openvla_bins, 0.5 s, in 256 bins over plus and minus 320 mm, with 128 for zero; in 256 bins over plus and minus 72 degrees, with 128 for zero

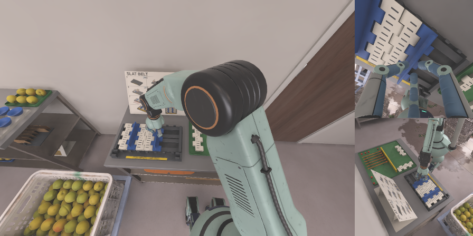R -120 79 691, -5 61 79, 100 1 5, 23, tips 0 -20 147, 16 10 146, -17 10 146. Base. Head 2 53. Camera 1498, 0 -61 -79

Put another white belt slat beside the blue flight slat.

150 127 126 128 130 128 107 128 121 128 134 132 128 122 132 128 128 128 128 128 128
